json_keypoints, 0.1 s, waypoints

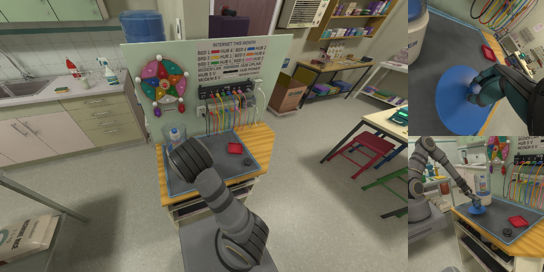R 453 3 60, 0 0 -100, 40 -92 0, 16, tips 13 24 104, 19 52 105, 4 54 104. Base. Head -18 44. Camera 18 134 765, 68 -22 -69, -31 -95 0
{"arm": {"points": [452.9, 3.2, 179.6, 445.6, 19.5, 59.6, 459.9, -13.5, 59.6], "thumb": [12.8, 24.4, 103.6], "index": [19.0, 52.1, 105.1], "middle": [3.6, 53.7, 104.5]}, "base": [0.0, 0.0, 0.000], "head": [-0.315, 0.768]}

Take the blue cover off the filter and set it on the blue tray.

{"arm": {"points": [452.7, 2.9, 155.6, 448.4, 12.8, 35.6, 457.1, -6.8, 35.6], "thumb": [14.7, 40.8, 98.3], "index": [17.5, 39.8, 100.9], "middle": [3.8, 48.5, 102.6]}, "base": [0.0, 0.5, 0.000], "head": [-0.313, 0.768]}
